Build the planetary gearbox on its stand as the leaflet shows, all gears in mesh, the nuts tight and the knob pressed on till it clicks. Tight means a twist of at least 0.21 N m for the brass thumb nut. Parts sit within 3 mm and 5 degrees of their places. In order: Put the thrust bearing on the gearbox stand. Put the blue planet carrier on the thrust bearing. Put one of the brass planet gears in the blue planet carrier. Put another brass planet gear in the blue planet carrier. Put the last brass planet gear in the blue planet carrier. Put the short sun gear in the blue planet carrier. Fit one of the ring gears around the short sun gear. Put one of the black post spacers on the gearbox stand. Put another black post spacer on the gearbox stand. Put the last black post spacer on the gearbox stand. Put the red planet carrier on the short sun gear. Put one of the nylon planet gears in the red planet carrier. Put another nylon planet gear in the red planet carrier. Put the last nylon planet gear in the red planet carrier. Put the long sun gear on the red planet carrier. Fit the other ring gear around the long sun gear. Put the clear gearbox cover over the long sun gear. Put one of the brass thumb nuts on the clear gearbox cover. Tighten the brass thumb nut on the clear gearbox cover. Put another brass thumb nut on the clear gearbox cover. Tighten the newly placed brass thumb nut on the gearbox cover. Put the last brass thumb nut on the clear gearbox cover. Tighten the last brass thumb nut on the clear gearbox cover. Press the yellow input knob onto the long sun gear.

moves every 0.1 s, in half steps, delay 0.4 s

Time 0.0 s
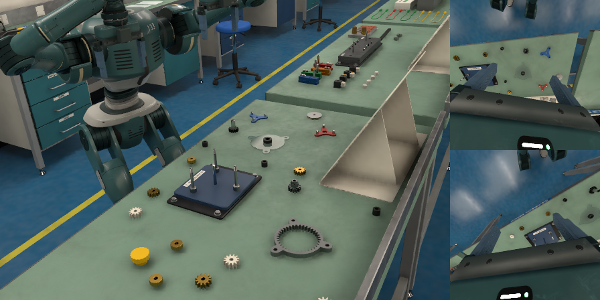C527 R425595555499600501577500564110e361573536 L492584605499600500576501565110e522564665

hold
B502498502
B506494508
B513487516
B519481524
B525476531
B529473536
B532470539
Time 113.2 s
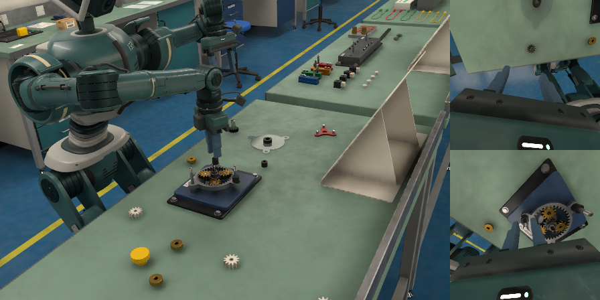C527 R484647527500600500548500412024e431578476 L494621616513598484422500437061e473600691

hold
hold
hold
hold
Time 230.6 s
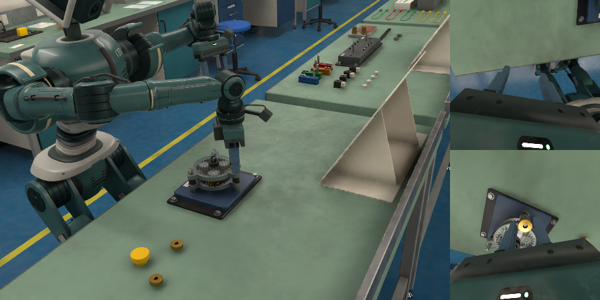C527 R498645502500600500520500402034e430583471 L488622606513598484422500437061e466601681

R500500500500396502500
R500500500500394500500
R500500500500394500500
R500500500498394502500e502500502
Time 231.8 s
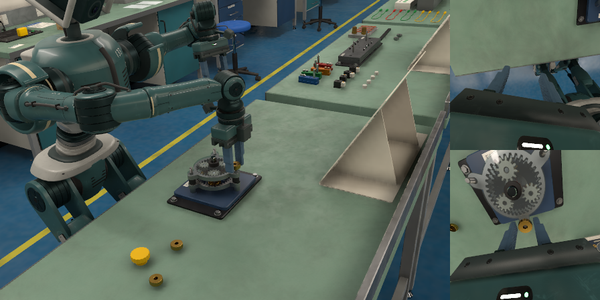C527 R498646502500600500549500587034e430588470 L488622606513598484422500437061e466601681

hold
R502500502500508500500
R502500502500548498500
R502500502500592498500
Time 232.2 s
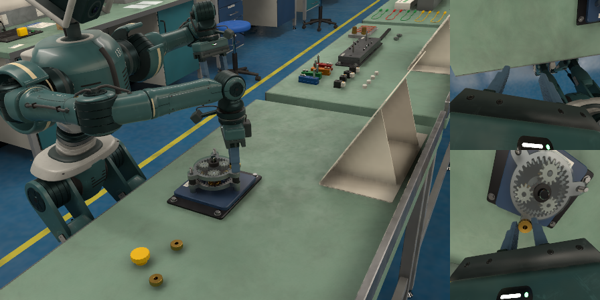C527 R498646502500600500485500599027e430589470 L488622606513598484422500438061e466601681

R502500500500612498500e500488502
R502500500500614498500
R500500500502612498500
R500500500502612498500
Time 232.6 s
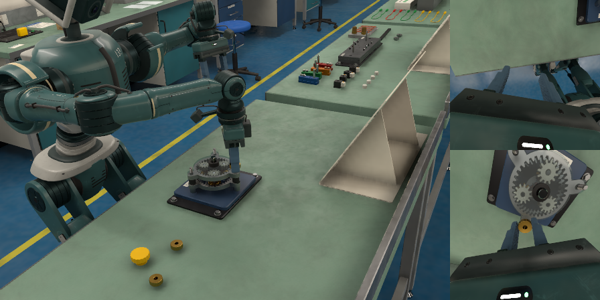C527 R498646502500600500499500600027e430589470 L488622606513598484422500437061e466601681

R500500500500614498500
R500500500500614498500
R500500500500612498500
R500500500501612496500
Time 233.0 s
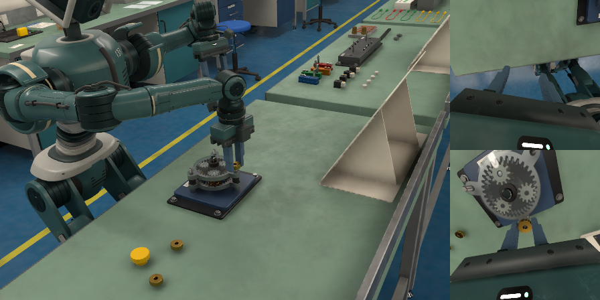C527 R498646502499600499575501566027e430587471 L488622606513598484422500437061e466601681

R498500500501614496500
R498500500500614498500e496486499
R498500500500612498500
R498500500500612498500
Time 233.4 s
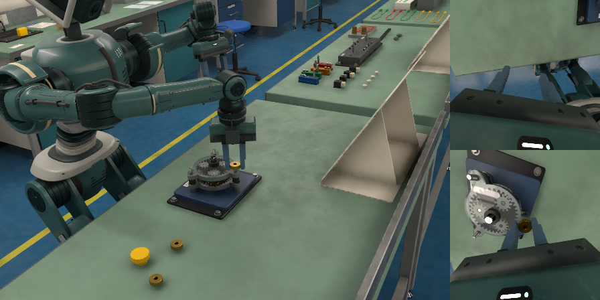C527 R498646503499600499599501486027e430586471 L488622606513598484422500437061e466601681

R496500499500612498500
R496500499500612500500
R496500501502614500500
R496500501502612500500
